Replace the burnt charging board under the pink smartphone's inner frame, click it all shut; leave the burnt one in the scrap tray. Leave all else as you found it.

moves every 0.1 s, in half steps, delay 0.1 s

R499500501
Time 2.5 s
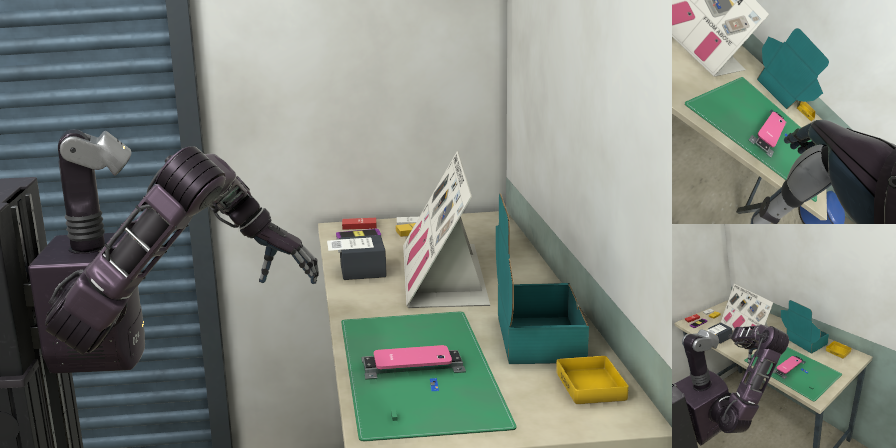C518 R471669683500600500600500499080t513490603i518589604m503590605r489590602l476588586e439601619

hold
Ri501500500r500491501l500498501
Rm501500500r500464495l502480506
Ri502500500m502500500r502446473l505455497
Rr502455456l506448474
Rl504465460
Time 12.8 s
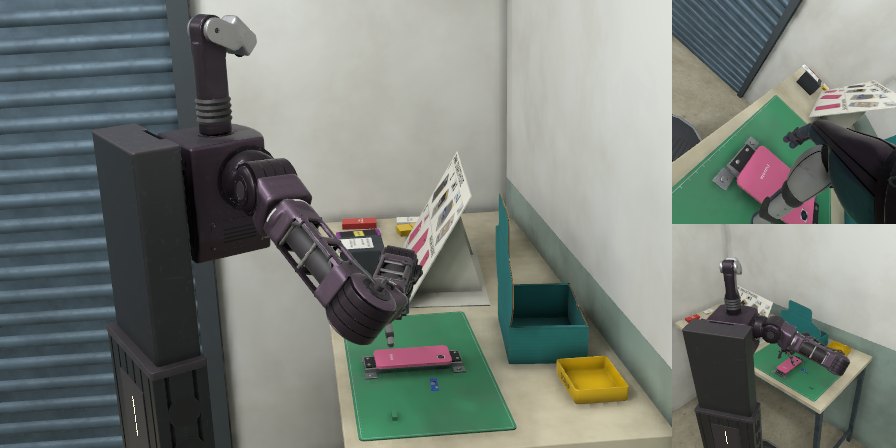C518 R519699677499600500495500600080t513489603i520589604m505590605r491534556l482532550e504649590

hold
hold
hold
R502520504
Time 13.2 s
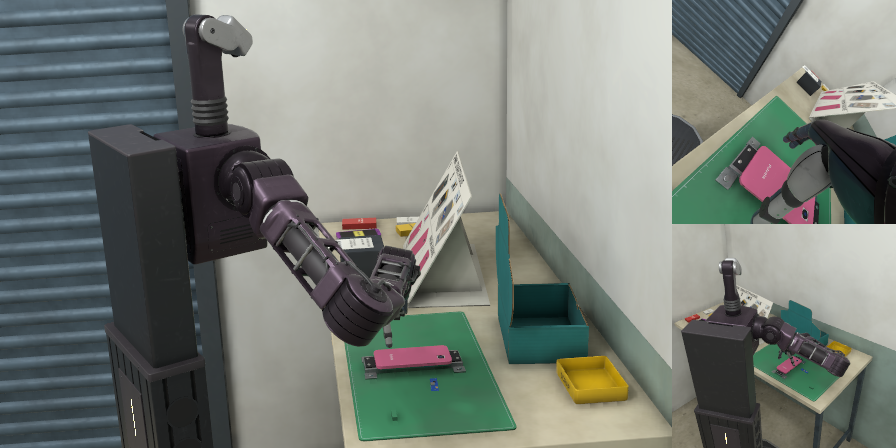C518 R518699676500600500495500600080t513489603i520589604m505590605r491534556l482532550e504649590

R500538506
R499554504
R499560501
R499550501
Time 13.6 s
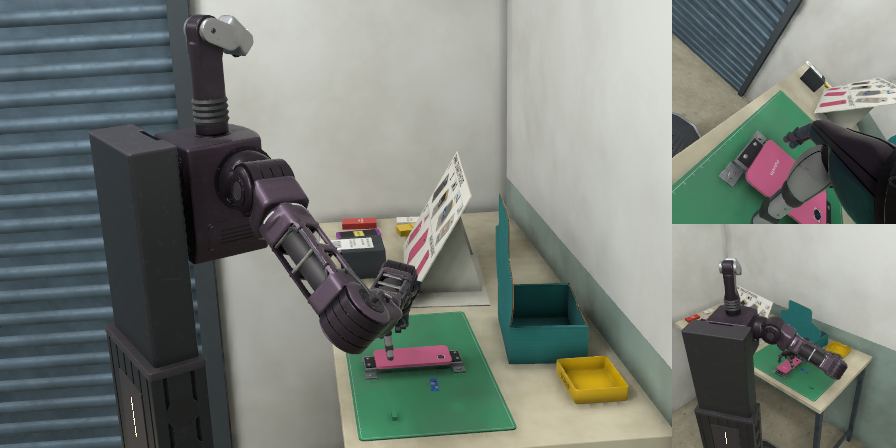C518 R518709677499600500495500600080t513489603i520589604m505590605r491534556l482532550e501654592

R499534501
R499516501
hold
hold
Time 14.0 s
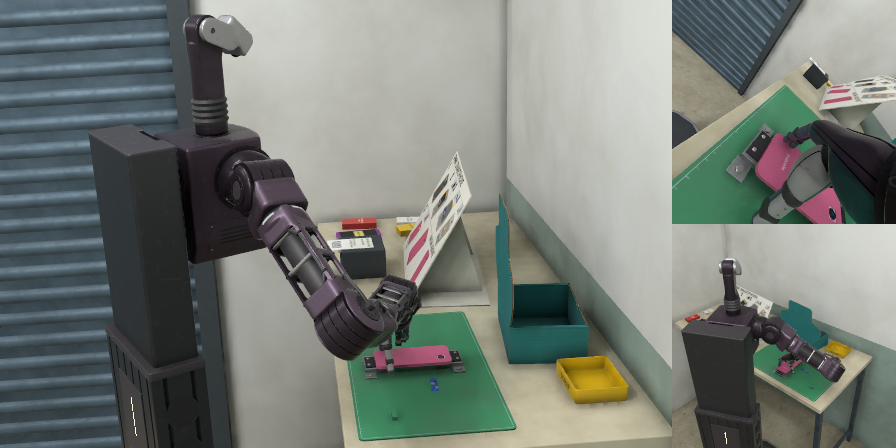C518 R518713677500600501495499600080t513489603i520589604m505590605r491534556l482532550e500656592

R499500507
R496494513
R493494521m500501501
R494496524
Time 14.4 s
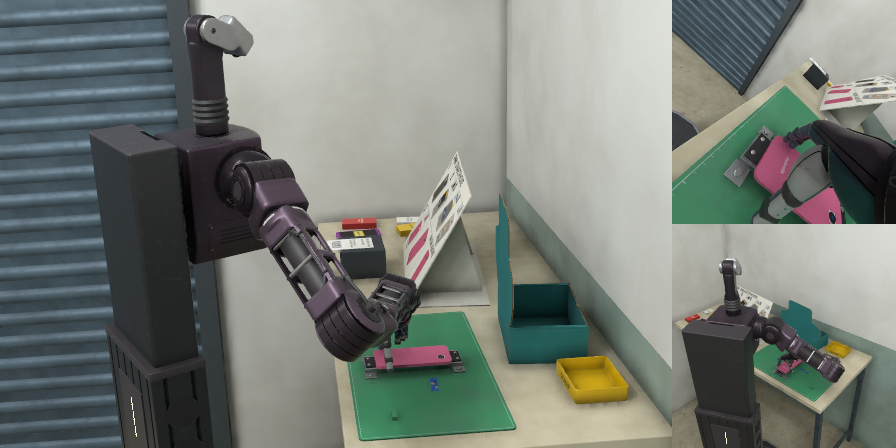C518 R518712679500600501495499600080t513489603i520589604m505590605r491534556l482532550e500658594

R495504520
R497512511
R499514504m500500499
R499512501
